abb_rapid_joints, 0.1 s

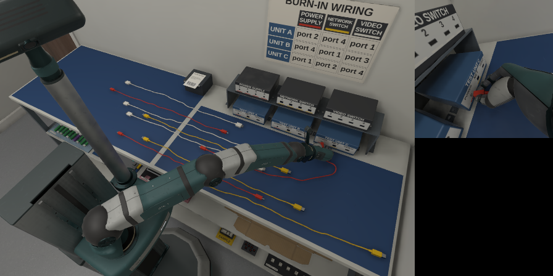R joints -55 77 40 10 79, 530 724 888, -15 80 -57, 97 1 -24, 0, tips 14 36 124, 21 57 126, 7 45 63. Torso joints 632. Base. Camera 511 -38 1819, -38 49 -78, 86 50 -10
MoveAbsJ [-54.7,77.2,40.3,9.8,79.0], vmax, fine, tool0;
g_MoveTo 0.0;
Set_thumb [13.9,36.4,123.9];
Set_index [20.8,57.1,126.3];
Set_middle [6.5,45.2,62.7];
Set_torso [631.9];
Set_base [0.0,0.0,0.0];

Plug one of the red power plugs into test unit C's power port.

MoveAbsJ [-55.0,77.8,39.1,9.8,78.9], vmax, fine, tool0;
Set_thumb [18.9,62.4,111.9];
Set_index [21.8,27.1,110.3];
Set_middle [6.5,45.0,63.4];
